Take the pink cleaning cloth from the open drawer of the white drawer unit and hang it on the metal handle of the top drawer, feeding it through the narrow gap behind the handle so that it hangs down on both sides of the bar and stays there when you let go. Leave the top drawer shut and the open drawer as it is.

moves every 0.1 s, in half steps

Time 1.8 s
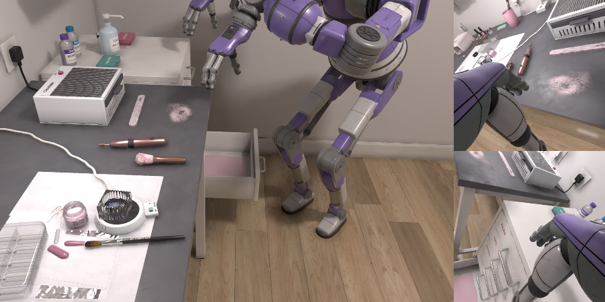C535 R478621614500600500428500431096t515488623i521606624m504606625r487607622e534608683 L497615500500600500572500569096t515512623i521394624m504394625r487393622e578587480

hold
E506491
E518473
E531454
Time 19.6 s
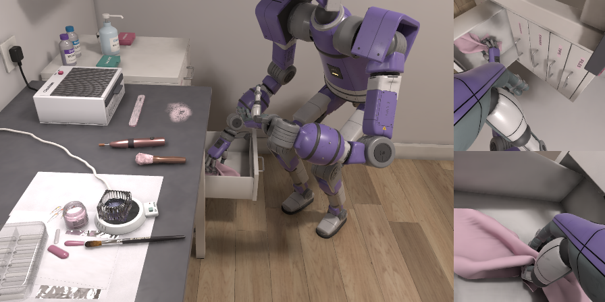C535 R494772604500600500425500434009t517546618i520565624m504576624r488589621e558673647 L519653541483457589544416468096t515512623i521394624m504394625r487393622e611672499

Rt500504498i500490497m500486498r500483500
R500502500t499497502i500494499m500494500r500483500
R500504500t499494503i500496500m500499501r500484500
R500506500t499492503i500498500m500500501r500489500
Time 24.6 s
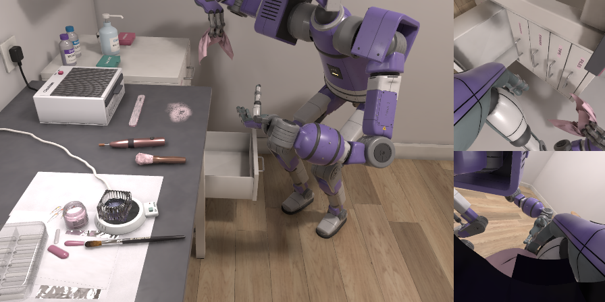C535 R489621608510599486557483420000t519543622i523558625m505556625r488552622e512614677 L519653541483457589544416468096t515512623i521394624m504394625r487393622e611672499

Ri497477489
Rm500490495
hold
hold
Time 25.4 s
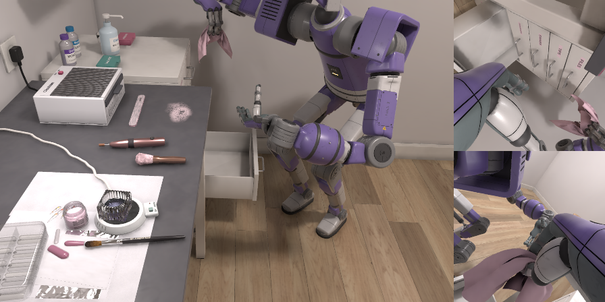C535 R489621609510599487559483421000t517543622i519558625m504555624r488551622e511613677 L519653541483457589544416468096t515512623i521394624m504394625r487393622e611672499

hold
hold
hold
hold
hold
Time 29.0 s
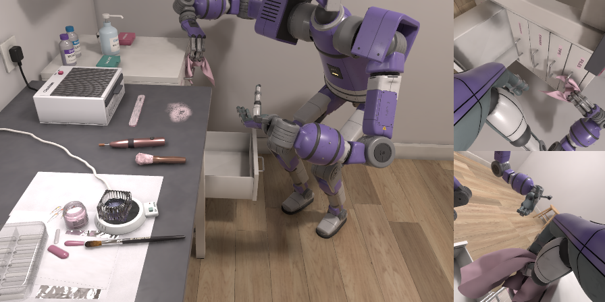C535 R472649614497596471547476415000t517543622i519558625m504555624r488551622e521618681 L519653541483457589544416468096t515512623i521394624m504394625r487393622e611672499

R498524484516512496500
R496522476516508492500
R496518476514504490500
R498512480510502492500
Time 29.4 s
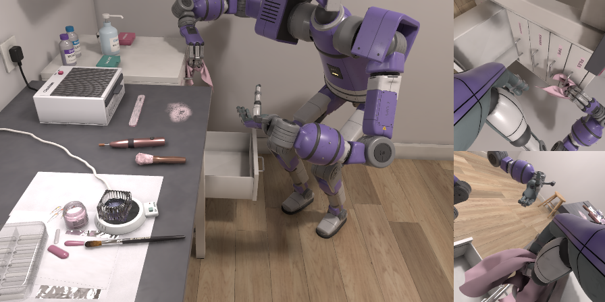C535 R472653610502598482541483411000t517543622i519558625m504555624r488551622e518616680 L519653541483457589544416468096t515512623i521394624m504394625r487393622e611672499

R496508484506502494500
R498504492
R500502498
hold
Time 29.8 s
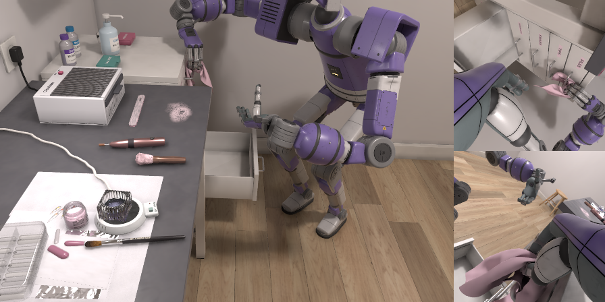C535 R471654608503599484540484410000t517543622i519558625m504555624r488551622e515615679 L519653541483457589544416468096t515512623i521394624m504394625r487393622e611672499

hold
R500498492
R500498486
R500496478
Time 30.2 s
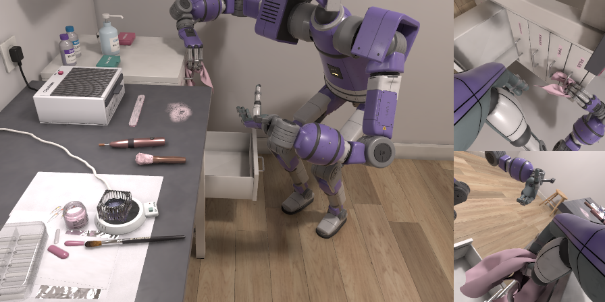C535 R471654606504599484540484410000t517543622i519558625m504555624r488551622e515615678 L519653541483457589544416468096t515512623i521394624m504394625r487393622e611672499

R498496474
R498496472
R500500476
R500504486
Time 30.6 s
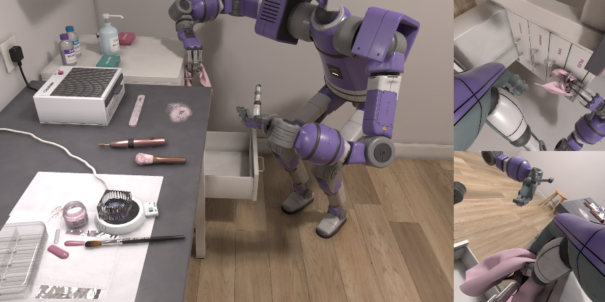C535 R471653602504599484540484410000t517543622i519558625m504555624r488551622e512614677 L519653541483457589544416468096t515512623i521394624m504394625r487393622e611672499

R500508498
hold
hold
R500500500502502500500
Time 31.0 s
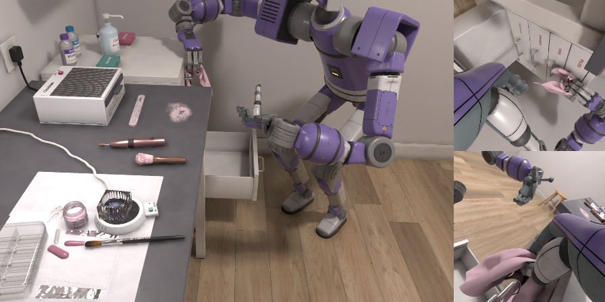C535 R471654601503599484540484410000t517543622i519558625m504555624r488551622e511614677 L519653541483457589544416468096t515512623i521394624m504394625r487393622e611672499

hold
R500500500500500500500
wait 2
Rt503531483i501477490
Rt502521489i501484493m501495497r500504500
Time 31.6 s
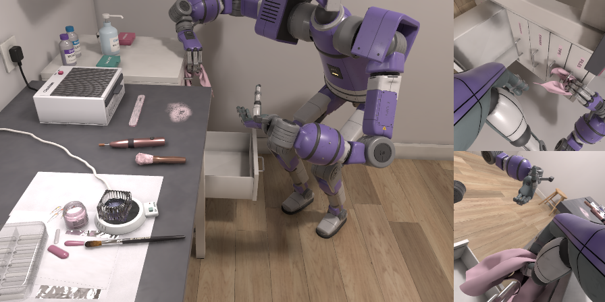C535 R471654601503599484540484410000t516543622i518558625m504555624r488551622e512614677 L519653541483457589544416468096t515512623i521394624m504394625r487393622e611672499

Rt500500499i502498498m501505500r500511501
Rt499485502i503508500m500511501r500516500
Rt498483502i501510500m500511501r500512500
Rt498484502
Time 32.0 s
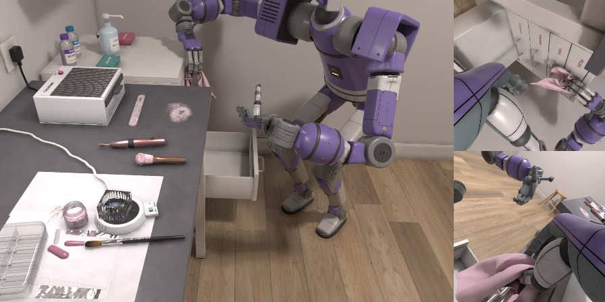C535 R471654601503599484540484410021t516530624i521566625m504566625r487567622e512614677 L519653541483457589544416468096t515512623i521394624m504394625r487393622e611672499

Rt499493500i500503500r500502500
Rt499497500
R500498500t499496500i500502500m500502500r500503500
R502484500t499489501i500507501m500507500r500508500
